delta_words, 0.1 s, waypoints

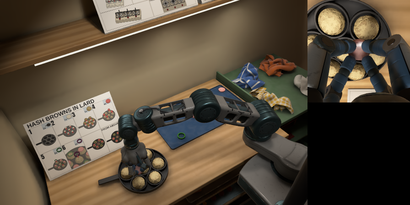R -158 918 622, 0 100 0, -96 0 29, 21, tips 0 -19 158, 20 0 158, 0 21 158, -20 0 158. Base. Camera 1024, -6 66 75, 100 9 0

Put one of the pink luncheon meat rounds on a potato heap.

R left 5 down 6 near 20 tipaway 0 close 15t500505498i491500496m500491496r509500496 B500500500
